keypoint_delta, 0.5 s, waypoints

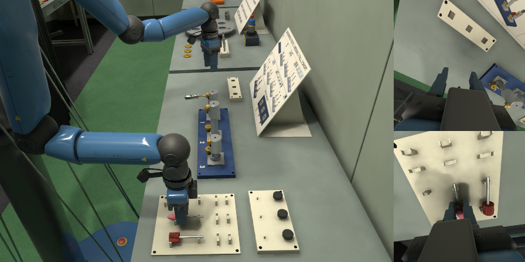R -74 675 579, 1 100 0, -2 0 -100, 20. L 30 565 1288, 0 100 0, 37 0 -93, 52. Base. Camera 707, -3 57 82, 100 5 0

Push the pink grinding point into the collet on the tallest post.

R500485504500500480501500521 L500500500 B500500500
